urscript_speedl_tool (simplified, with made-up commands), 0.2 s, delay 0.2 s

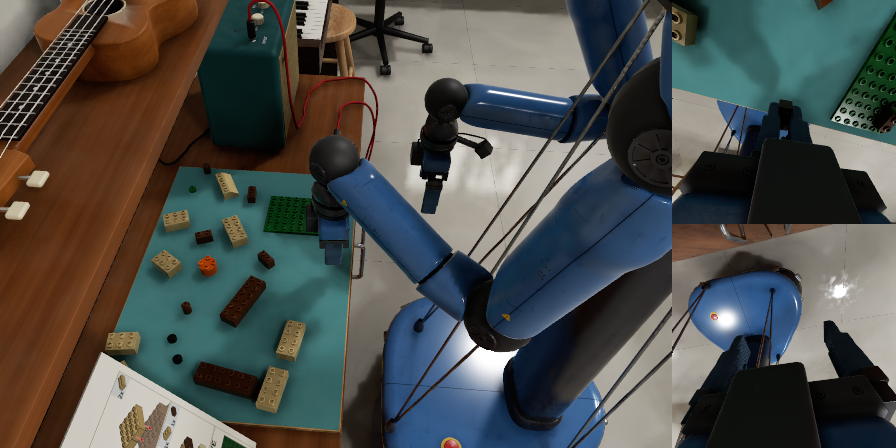R 199 769 761, 0 100 0, 8 0 100, 94. L 3 745 574, 0 100 -1, -3 1 100, 14. Base. Camera 1510, 1 76 65, 100 -1 0

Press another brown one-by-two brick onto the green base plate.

right: speedl(in_tool([0.000, 0.000, 0.000, 0.00, 0.00, 0.00]), a=5)
right: rq_move(0)
left: speedl(in_tool([0.021, 0.180, 0.002, 0.00, 0.00, 0.18]), a=5)
left: rq_move(254)
set_base([0.000, 0.000, 0.00])
